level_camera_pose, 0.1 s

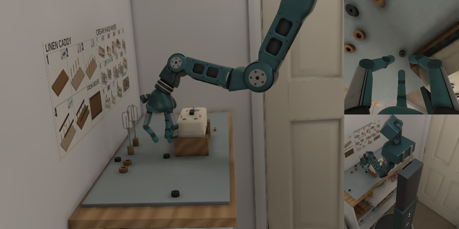R -61 442 1408, 1 100 0, 98 -1 22, 37, tips 0 -27 152, 23 13 152, -24 14 152. Base. Camera 527, -2 25 97, 100 8 0
R485611602501600500598499522037t500500500i500500500m500500500 B500500500

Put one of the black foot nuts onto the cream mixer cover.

R485619602500600500598500522037m499500499
